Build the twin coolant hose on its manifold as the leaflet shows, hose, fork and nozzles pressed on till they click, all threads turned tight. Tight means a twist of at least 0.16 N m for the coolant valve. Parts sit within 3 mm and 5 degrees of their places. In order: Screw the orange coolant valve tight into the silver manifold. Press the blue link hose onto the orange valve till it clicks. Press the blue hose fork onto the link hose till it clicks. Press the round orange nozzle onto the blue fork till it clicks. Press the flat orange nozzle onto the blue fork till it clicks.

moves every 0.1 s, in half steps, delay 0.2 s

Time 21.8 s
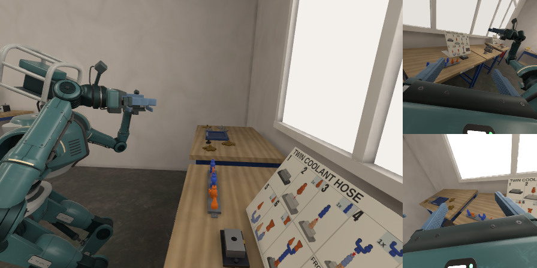C515 R456512408582507556556505417110e401565328 L418534506559507420420496440110e361600557

hold
R500496500 L500496500
R500486500e500486500 L500486500e500486500
R500472500e500472500 L500472500e499472498
R500460500e500460500 L500460500e500460500
R500450500e499448498 L500452500e503452503
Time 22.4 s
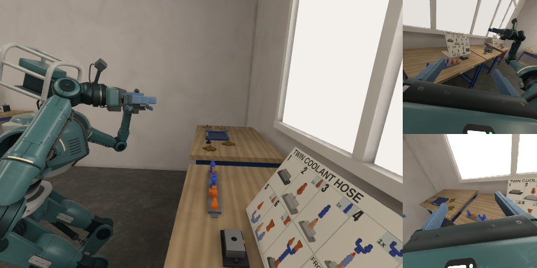C515 R456510408582507556556505417110e400563328 L418532506559507420420496440110e361599557

R500448500e499444498 L500448500e505450503
R498454501e499452498 L500454500e501454502
R500460500e500460500 L500460500e499460498
R500458500e500458500 L500458500e500458500
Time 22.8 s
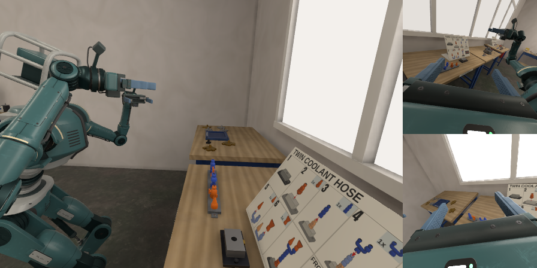C515 R456499408582507556556505417110e400553328 L418521506559507420420496440110e362589557

R501460502e500458500 L500460500e500460500
R500460500e500460500 L500460500e500460500
R500460500e500460500 L500460500e500460500
R500462500e500462500 L500462500e499462498
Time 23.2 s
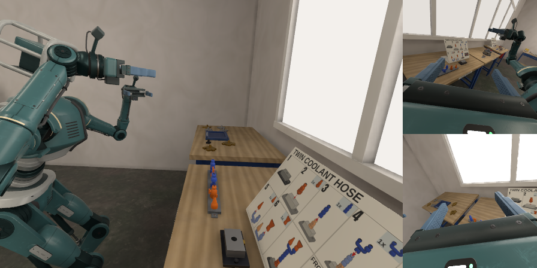C515 R456491408582507556556505417110e400543328 L418513506559507420420496440110e362580557

R500458500e500460500 L500460500e499460498
R500462500e501462502 L500464500e496462498
R500472500e503476503 L500472500e493472498
L500486500e496486498
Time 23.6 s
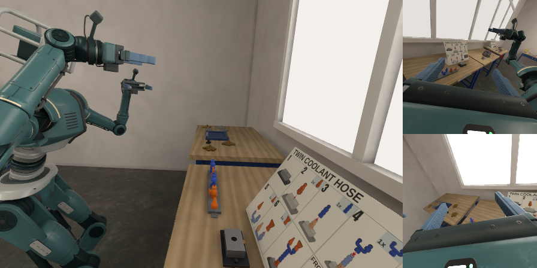C515 R456481408582506556556505417110e400534328 L418503506559507420420496440110e362571557

R500498500
L500500500
R500498500
R500498500
